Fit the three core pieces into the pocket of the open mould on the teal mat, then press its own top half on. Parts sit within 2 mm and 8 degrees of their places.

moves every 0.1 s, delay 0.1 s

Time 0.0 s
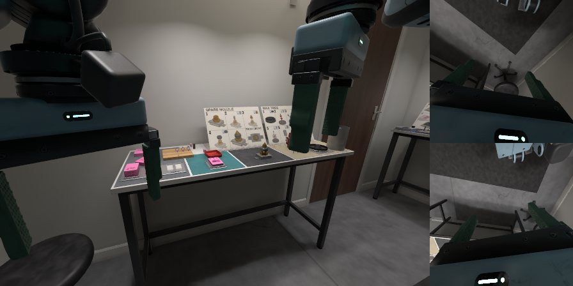C517 R536514305500600501426501433110e605487284 L469533287500600499426500433110e427504228 E459517

hold
E510506
E534520
E567540
E599559
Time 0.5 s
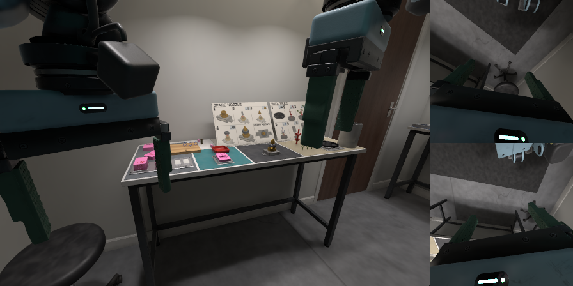C519 R542513302500600501421501439110e609486276 L474532290500600499421500439110e427502233 E463519

E620572
E626576
E615569
E589553
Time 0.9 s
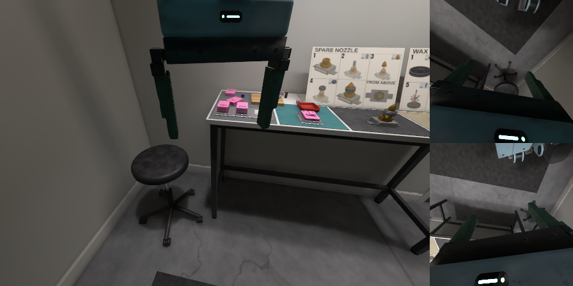C536 R573507275501600500401501484110e619479220 L507525297500600499401500484110e439496270 E491537

E553531
hold
hold
hold
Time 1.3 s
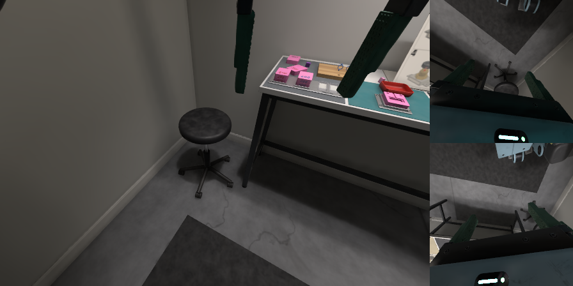C545 R582504258501600500400501508110e614476194 L523522295500600499400500508110e451493285 E505545

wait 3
R500499500 L500499500
R500495499e511502508 L500495499e502502503
R500487499e519501514 L500487499e505501506
R501481499e517494514 L500480500e506496504
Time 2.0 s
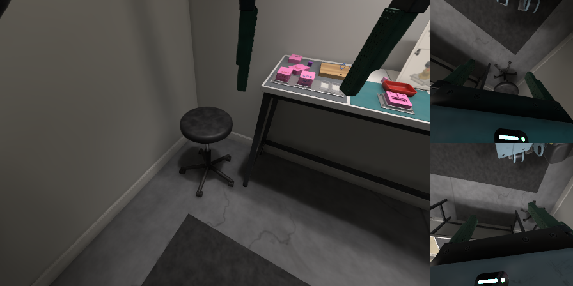C545 R582503258501600500400501509110e615477195 L524522295500600499400500508110e452494286 E506545

R500475499e511489512 L500475499501500500500e507491501
R499475499501500500500e507487510 L500475499e506488499
R500479500e505486506 L500479500e504487499
R501482501e504484504 L500482500e503487499
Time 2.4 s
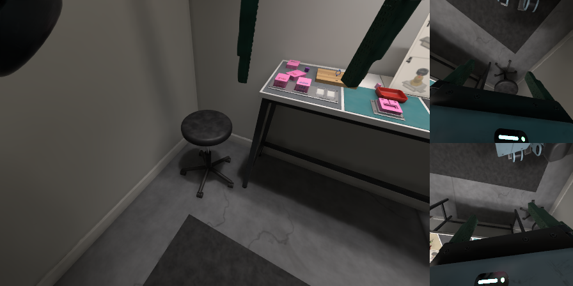C545 R582501260501600501400501509110e621481203 L524520297500600500400500508110e455499289 E506545

R500480501e503483505 L500480501e503485498
R500480500e503483505 L500480500e502483497
R500481500e503483505 L500481500e501481497
R500483501499500500500e503483505 L500483501e500482498
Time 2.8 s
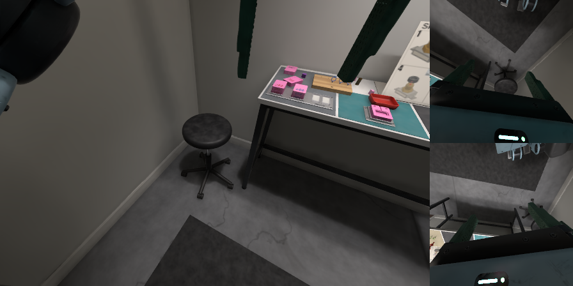C545 R582501262501600501400501509110e622483207 L524520300500600500400500508110e456501290 E506545

R500488501e504486505 L500489502499500500500e499485499
R500496502e504495504 Le499493500
R500500501e502500503
hold
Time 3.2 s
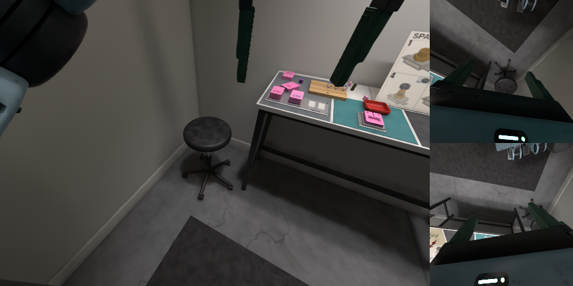C545 R582504265501600501400501509110e624485211 L524523302500600499400500508110e456502292 E506545

hold
hold
hold
B504499498
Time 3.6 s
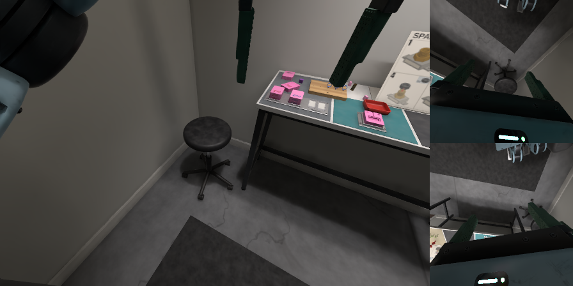C545 R582504265501600500400501509110e624485211 L524523302500600499400500508110e456502292 E506545

B510498495
B517496491
B524494488
B530492485
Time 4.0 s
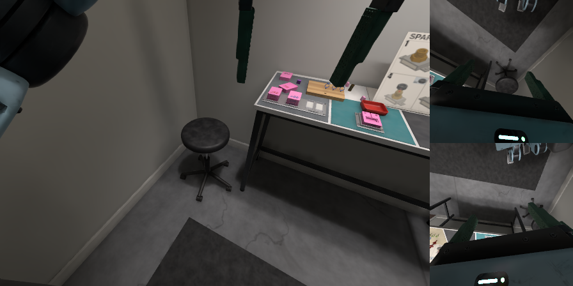C545 R582504265501600501400501509110e624485212 L524523302500600500400500508110e456502292 E506545

B536491481
B541489478
B547488476
B552486473
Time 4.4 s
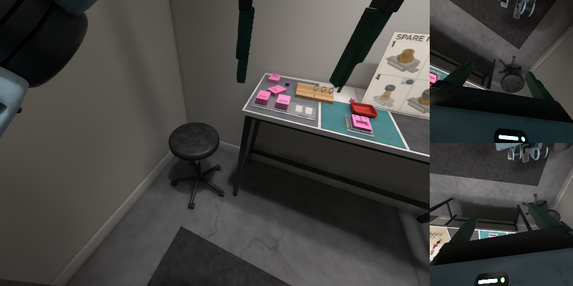C545 R582504265501600501400501509110e624485211 L524523302500600499400500508110e456502292 E506545

B556485471
B559484469
B562483467
B565482466
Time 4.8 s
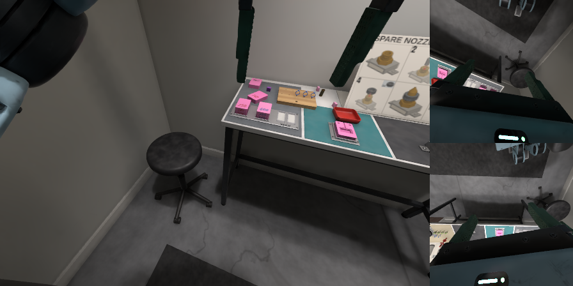C545 R582504265501600501400501509110e624485211 L524523302500600499400500508110e456502292 E506545

B567482465
B569482464
B569481464
B569481464
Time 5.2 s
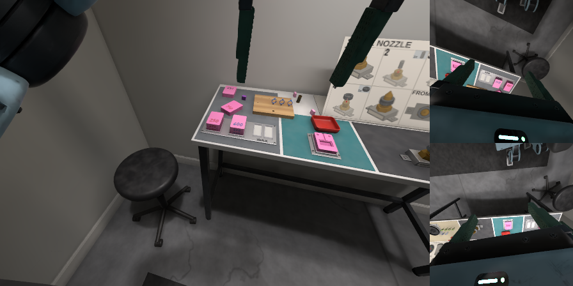C545 R582504265501600501400501509110e624485211 L524523302500600499400500508110e456502292 E506545

B569481464
B568481464
B566482465
B564483467
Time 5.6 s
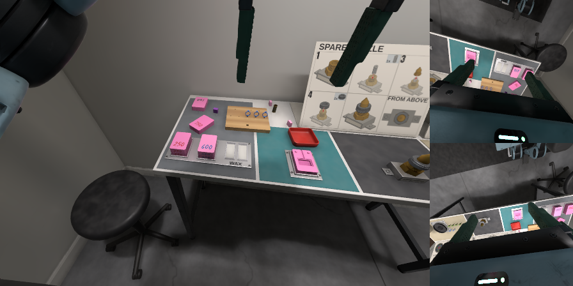C545 R582504265501600500400501509110e624485211 L524523302500600499400500508110e456502292 E506545

B561484468
B557484470
B553486472
B548487475
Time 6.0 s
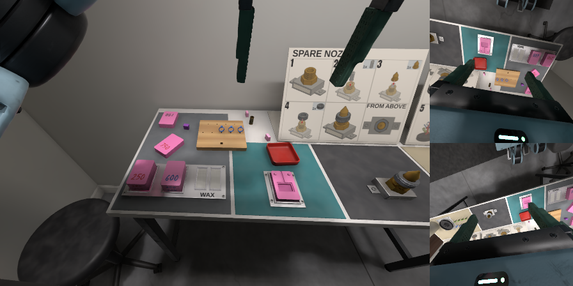C545 R582504265501600500400501509110e624485211 L524523302500600499400500508110e456502291 E506545

B543489478
B538490480
B532492483
B526494487
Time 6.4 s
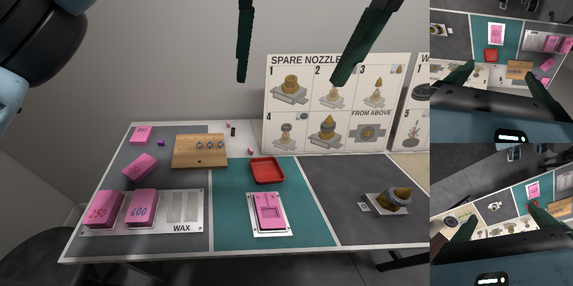C545 R582504265501600500400501509110e624485211 L524523302500600499400500508110e456502292 E506545

B519495490
B513497493
hold
hold
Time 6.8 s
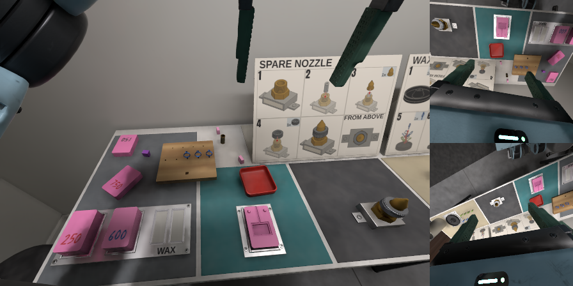C545 R582504265501600500400501509110e624485211 L524523302500600499400500508110e456502291 E506545

hold
hold
hold
L500507504499493500495e496498500
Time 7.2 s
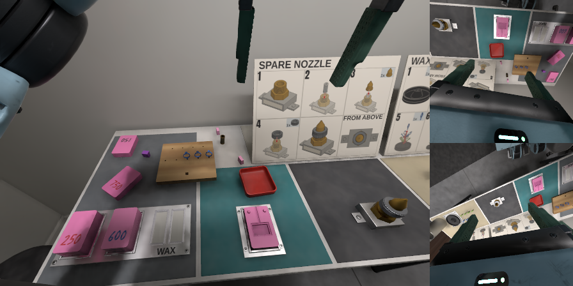C545 R582504265501600501400501509110e624485211 L524523302500600499400500508110e456502292 E506545

L499514507498484500484e492496500
L498523512496473499500e487496501
L497530518495464498489e485503505
L497534521495459498500e485512509
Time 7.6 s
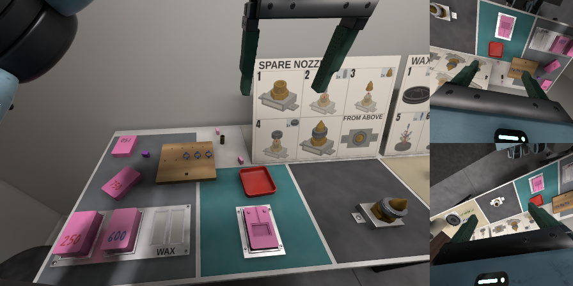C545 R582504265501600501400501509110e624485211 L524529305501600496401500485094e453501292 E506545

L498536520495458497489e485516511
L499536520495458496500e483515510
L498535521496458495489
L498535522497458495500
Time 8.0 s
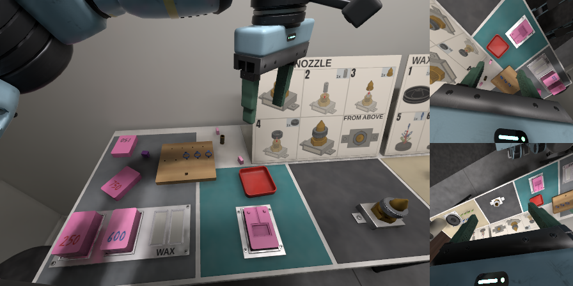C545 R582504265501600500400501509110e624485211 L523544314509599491429500430072e446507296 E506545

L498535522497458495489
L499535522498459494500
L499537522500460494492
L498538520500464495500
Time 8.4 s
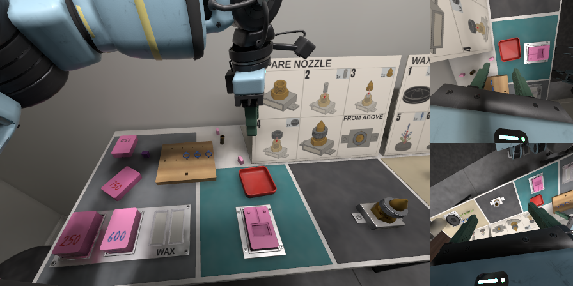C545 R582504265501600501400501509110e624485211 L522560323520598496484500401050e438513299 E506545

L498537517500470495500e491509503
L499534512501478497500
L499531507501486498496
L499529504501492499500
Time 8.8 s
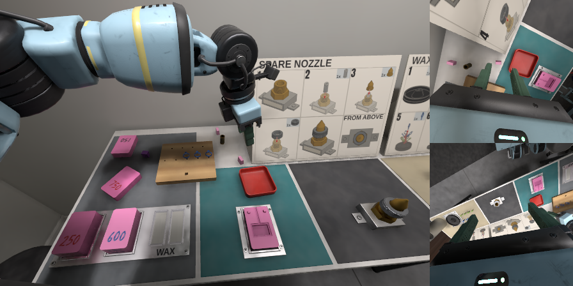C545 R582504265501600500400501509110e624485211 L521576331525597507530500404042e434517301 E506545

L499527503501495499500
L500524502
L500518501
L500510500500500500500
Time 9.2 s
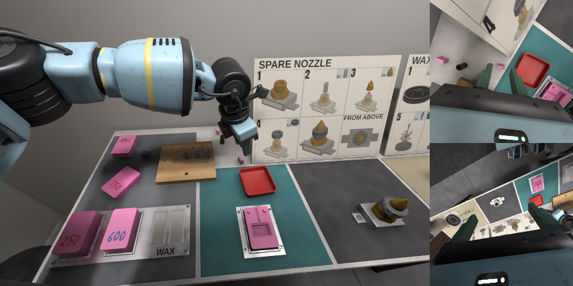C545 R582504265501600500400501509110e624485211 L521587332526596511538500407038e434523302 E506545

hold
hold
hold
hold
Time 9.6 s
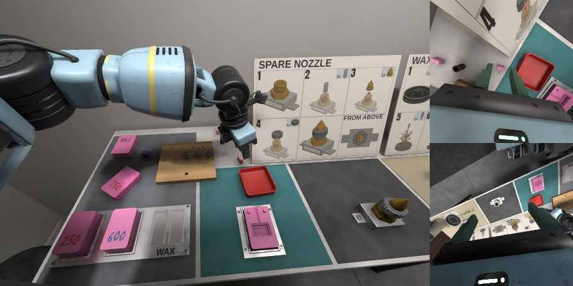C545 R582504265501600500400501509110e624485211 L521590332526596511538500407038e434524302 E506545

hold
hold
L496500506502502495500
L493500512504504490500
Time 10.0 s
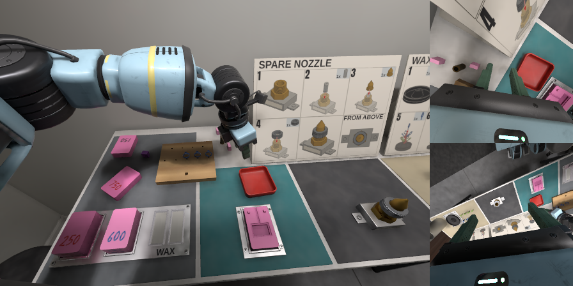C545 R582504265501600500400501509110e624485211 L521590332526596511538500407038e434524302 E506545

L491501514504505488500
L491501512503505489500
L495500508502503493500
hold
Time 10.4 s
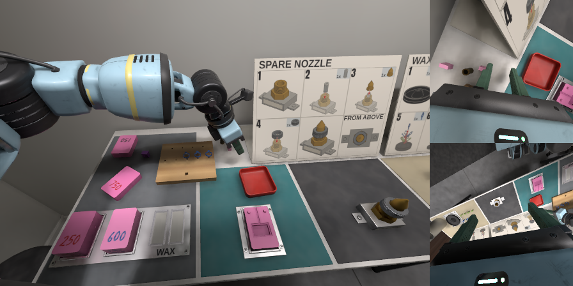C545 R582504265501600500400501509110e624485211 L517590337541590514532500405038e423529302 E506545

hold
hold
L498500500500507503500
L497500500500514506500
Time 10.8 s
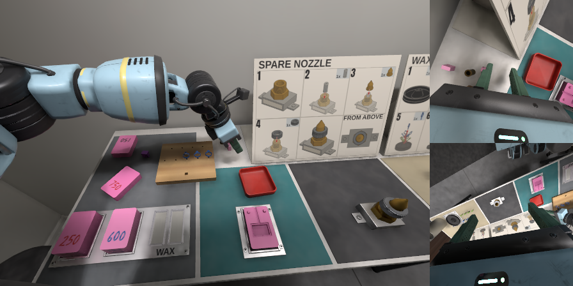C545 R582504265501600500400501509110e624485211 L517590338543589514531500405038e422530302 E506545

L495500500500523510500
L493500500501531515500
L493500502502535516500
L493500503504537516500
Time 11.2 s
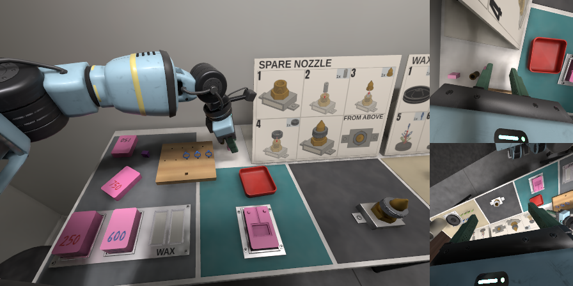C545 R582504265501600500400501509110e624485211 L515590338532595502498502400038e428530303 E506545

L493500504507537515500e525492500
L494499506510537514500
L495498508512537513500
L497499509513537511500
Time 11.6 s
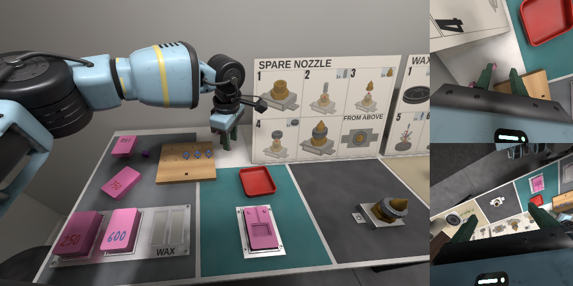C545 R582504265501600501400501509110e624485211 L512590340510600499445505417038e438528303 E506545

L499499511514537509500
L501499511514535507500
L502498509511527504500
L502499506507518502500
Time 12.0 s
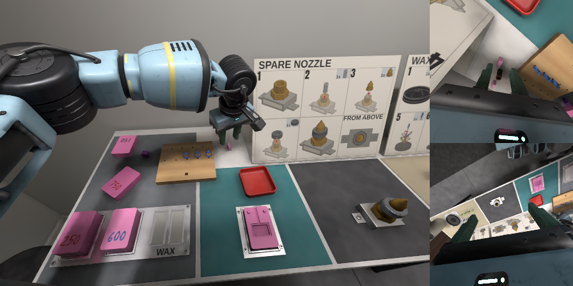C545 R582504265501600500400501509110e624485211 L511590344500598517409507460038e441526303 E506545

L501500503504510501500
hold
hold
L501506501500500500497
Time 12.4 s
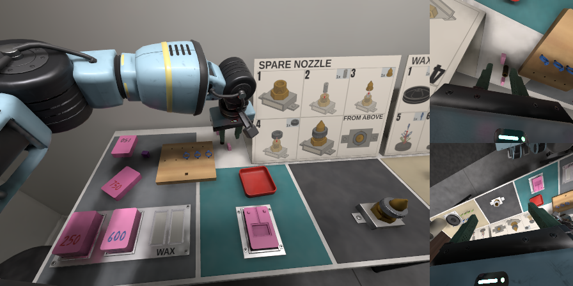C545 R582504265501600500400501509110e624485211 L512589346502597524403508477038e440525303 E506545

L501513501
L501517501499500500500
L500517500
L500516500
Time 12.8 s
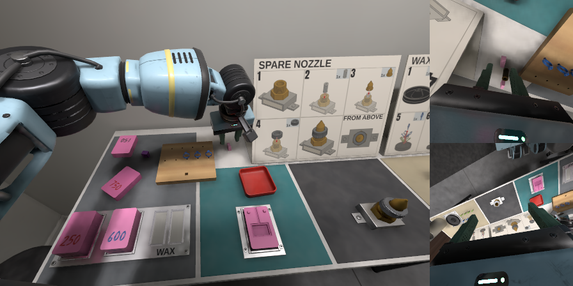C545 R582504265501600500400501509110e624485211 L512594346502597524403507477038e440528303 E506545

L500513500
L500508500500500500488
hold
hold
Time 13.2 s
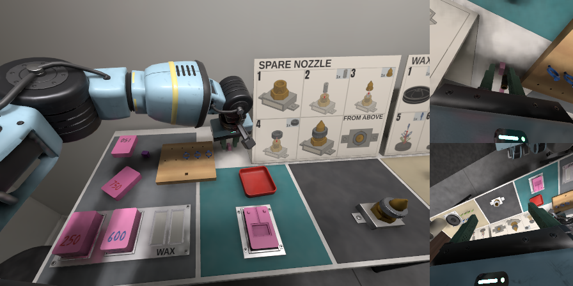C545 R582504265501600500400501509110e624485211 L512600346502597523403507477023e441531304 E506545

L500500500500500500486
hold
hold
hold
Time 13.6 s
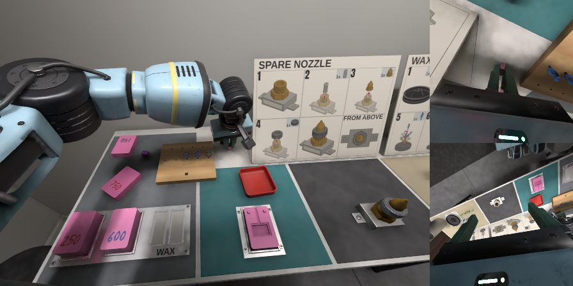C545 R582504265501600500400501509110e624485211 L512600346502597523403507477010e441531304 E506545

L500500500500500500497
hold
hold
L500491500e500492499
L500481499500499500500e500487498
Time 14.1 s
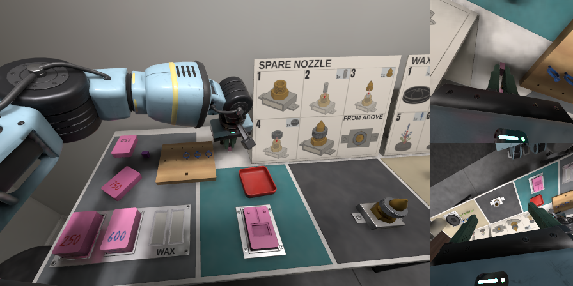C545 R582504265501600500400501509110e624485211 L512600346502597523403507477009e441531304 E506545

L501469496500495500500e500480496
L502463491500488500500e502478495
L504469481500474500500e509478494
L506481471500461500500
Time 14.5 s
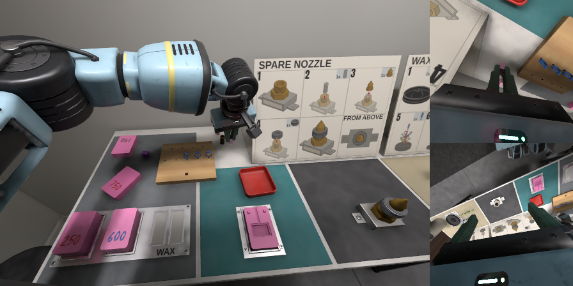C545 R582504265501600500400501509110e624485211 L512588344500597523405508469009e441523302 E506545

L507491467500455500500
L507497466500454499500
L506500465500453499500
L507501465499453500500e520494494
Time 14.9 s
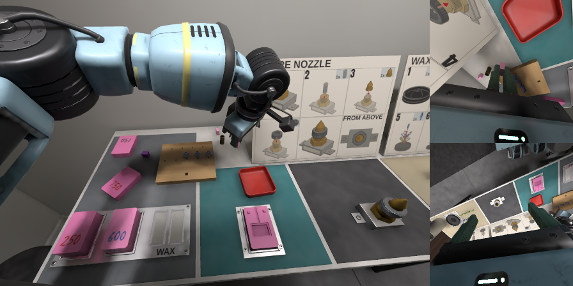C545 R582504265501600500400501509110e624485211 L515582331486597519442508419009e449517300 E506545

L508500465499454500500e517495494
L508500465500454500500e514494494
L508500464500454500500
L509500464500454499500
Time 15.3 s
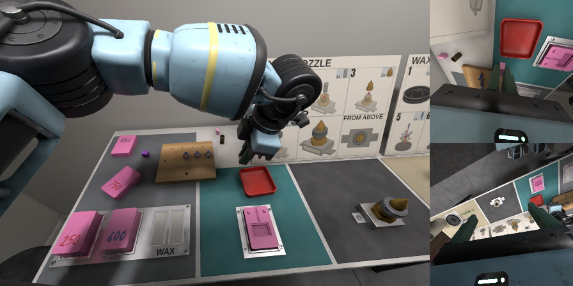C545 R582504265501600500400501509110e624485211 L518582315477597505508507401009e456515297 E506545

L510500464500453499500
L510500465499454500500
L511500465499454500500e502492496
L511501465500454499500e498487495
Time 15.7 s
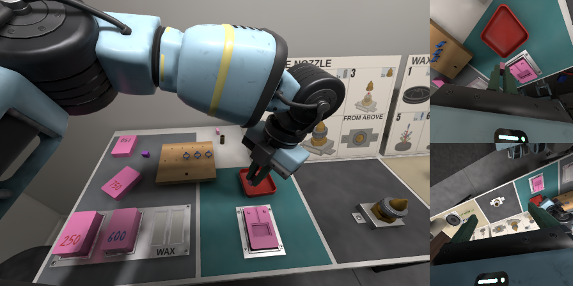C545 R582504265501600500400501509110e624485211 L523582300479597489570507429009e459513296 E506545

L511501466500454499500
L510504468499456500500
L508510476499467500500
L506515484500478500500
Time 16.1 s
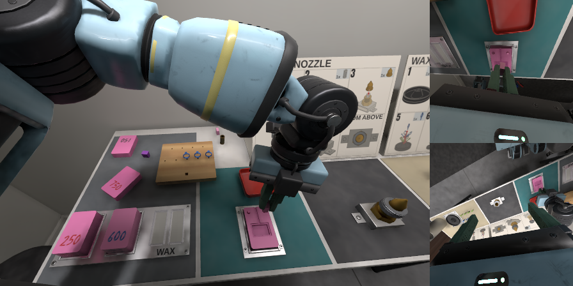C545 R582504265501600500400501509110e624485211 L528583285490597479599507489009e459508294 E506545

L503517492500489500500
L501516497500496500500
L500510500
hold
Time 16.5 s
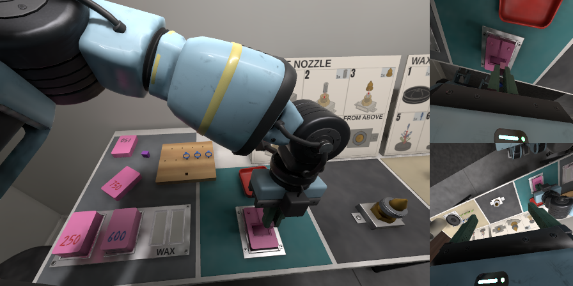C545 R582504265501600500400501509110e624485211 L529590281495597477599508510009e460509294 E506545

L500500500
hold
L500500499499500499500
L499503498497500499500
L498506496495500499500
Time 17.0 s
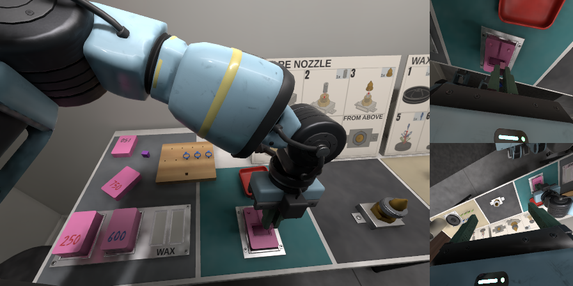C545 R582504265501600500400501509110e624485211 L529591281495597477599507510009e460509294 E506545

L499507497
L500507499
L500507500
L500506500
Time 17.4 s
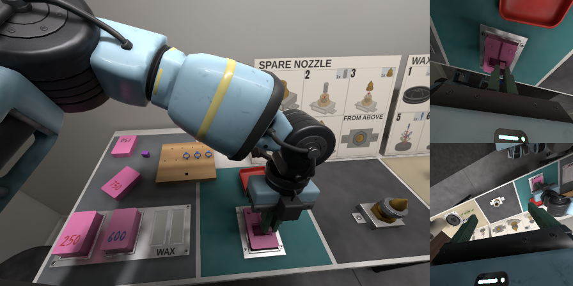C545 R582504265501600500400501509110e624485211 L529594279496596472599507510009e459512296 E506545

hold
hold
hold
L500501500500500499510
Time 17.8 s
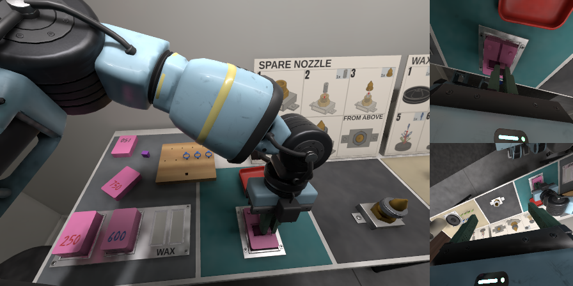C545 R582504265501600500400501509110e624485211 L529595279496596472599507510009e459513296 E506545

hold
hold
L500500500
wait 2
L500492500
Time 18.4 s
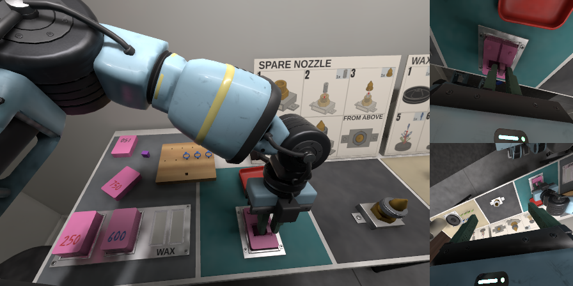C545 R582504265501600500400501509110e624485211 L529595279497596472599506510019e459513296 E506545

L499483502500501500504
L494476510504508500500
L488474521508518500507
L483483536512528498500
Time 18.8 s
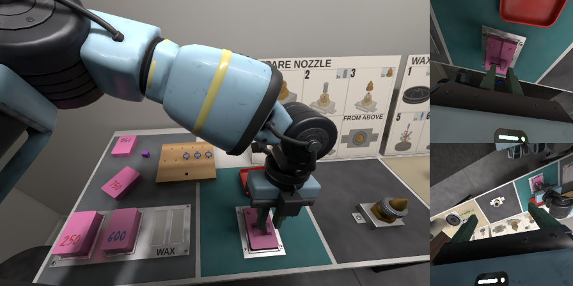C545 R582504265501600500400501509110e624485211 L528589281496597475600506505023e457510295 E506545

L479495548515534496504e479492501
L478501553515535494500
L481500553513533493503
L483500553511530492500
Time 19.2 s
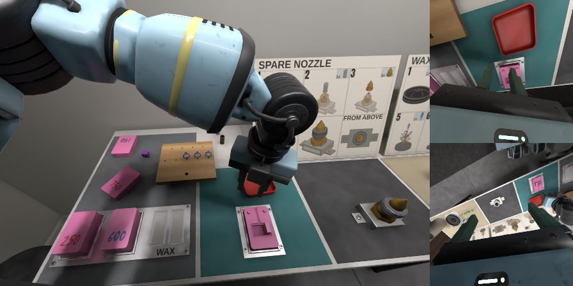C545 R582504265501600500400501509110e624485211 L519585300495600497592503460034e448506296 E506545

L485500554509527492500
L486500553508525492500
L487500553507523492500e474517506
L488500553505521492500e479518505
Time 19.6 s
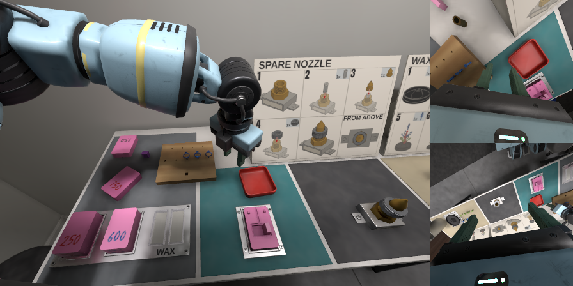C545 R582504265501600501400501509110e624485211 L512585323509599511567502426037e434512299 E506545

L489500552504520492500
L489499552504520493500
L489499552503519493500
L490500550502518492500
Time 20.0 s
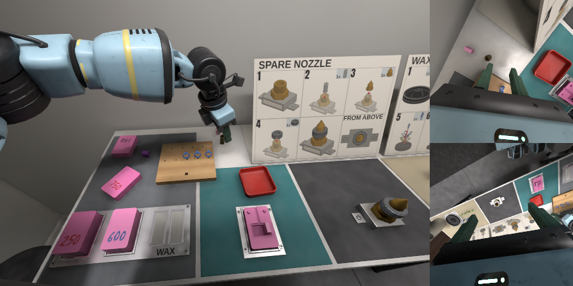C545 R582504265501600501400501509110e624485211 L507584346525596512542501409037e427522301 E506545

L491501546502517493500
L494506531502512495500
L497511515501506498500
L499508505
